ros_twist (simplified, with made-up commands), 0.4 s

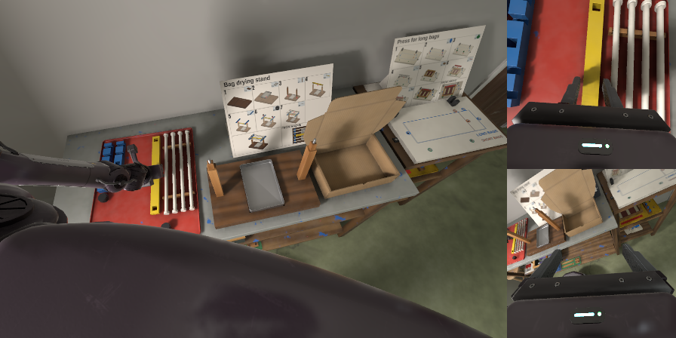R 319 -524 405, 64 42 -64, 33 -91 -26, 110. L 419 516 27, 51 27 -82, 47 -88 0, 40. Base. Head 17 60. Camera 116 19 804, 47 15 -87, 30 -96 0

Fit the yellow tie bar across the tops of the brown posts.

right_twist: {linear: {x: -0.001, y: 0.000, z: 0.000}, angular: {x: 0.00, y: 0.00, z: 0.00}}
right_gripper: {position: 0.110}
left_twist: {linear: {x: 0.004, y: 0.003, z: -0.011}, angular: {x: 0.00, y: 0.00, z: 0.00}}
left_gripper: {position: 0.000}
cmd_vel: {linear: {x: 0.000, y: 0.000}, angular: {z: 0.000}}
head: {pan: 0.00, tilt: 0.00}
